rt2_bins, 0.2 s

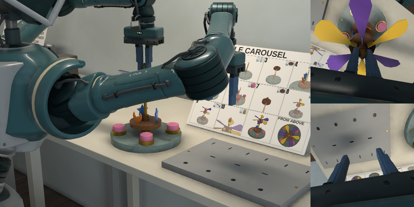R 407 -351 177, 0 0 -100, -10 100 0, 60. L 403 -61 212, 0 0 -100, -35 94 0, 15. Base. Camera -450 -1049 496, 64 71 -29, 74 -67 -1

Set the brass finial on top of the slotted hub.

0 128 128 128 128 128 128 117 128 128 127 128 128 128 255 128 128 128
